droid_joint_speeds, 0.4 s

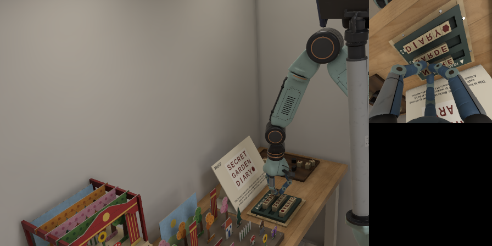R joints -39 27 126 -16 21 -8, 286 246 65, 2 -1 -100, 47 88 0, 11, tips 0 -18 147, 3 2 146, -17 9 146. Torso joints 287. Base. Camera -822 1017 943, 86 -33 -39, -40 -91 -10

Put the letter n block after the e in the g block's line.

[-0.39, 0.07, -0.02, -0.11, 0.00, 0.49, 1.00, 0.000, 0.000, 0.000, 0.000, 0.000, 0.000, 0.000, 0.000, 0.000, 0.000, 0.000, 0.000, 0.000]
